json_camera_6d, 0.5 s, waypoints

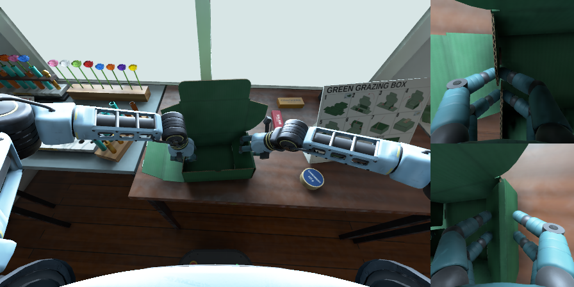R 124 17 670, -39 18 91, 91 20 35, 30, tips 18 -23 131, 19 23 131, -19 25 132, -19 -23 131. L -114 49 664, -1 41 91, 100 0 1, 0, tips 21 0 126, 19 -13 129, -19 -7 127, -19 5 126. Base. Head 0 54. Camera 617, 0 -59 -81
{"right": {"position": [0.124, 0.017, 0.670], "rotation": [0.122, -0.963, 0.239, 0.914, 0.203, 0.351], "gripper": 0.030, "thumb": [0.018, -0.023, 0.131], "index": [0.019, 0.023, 0.131], "middle": [-0.019, 0.025, 0.132], "ring": [-0.019, -0.023, 0.131]}, "left": {"position": [-0.114, 0.049, 0.664], "rotation": [-0.005, -0.914, 0.407, 1.000, -0.001, 0.011], "gripper": 0.000, "thumb": [0.021, 0.000, 0.126], "index": [0.019, -0.013, 0.129], "middle": [-0.019, -0.007, 0.127], "ring": [-0.019, 0.005, 0.126]}, "base": [0.000, 0.000, 0.000], "head": [0.001, 0.942]}

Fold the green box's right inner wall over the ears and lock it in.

{"right": {"position": [0.124, 0.034, 0.695], "rotation": [-0.012, -1.000, 0.017, 0.998, -0.011, 0.063], "gripper": 0.030, "thumb": [0.018, -0.024, 0.130], "index": [0.019, 0.024, 0.130], "middle": [-0.019, 0.019, 0.131], "ring": [-0.019, -0.019, 0.131]}, "left": {"position": [-0.114, 0.050, 0.666], "rotation": [-0.008, -0.913, 0.409, 1.000, -0.008, 0.002], "gripper": 0.000, "thumb": [0.019, -0.019, 0.112], "index": [0.017, 0.023, 0.103], "middle": [-0.021, 0.023, 0.105], "ring": [-0.021, -0.024, 0.103]}, "base": [0.000, 0.000, 0.000], "head": [0.002, 0.942]}
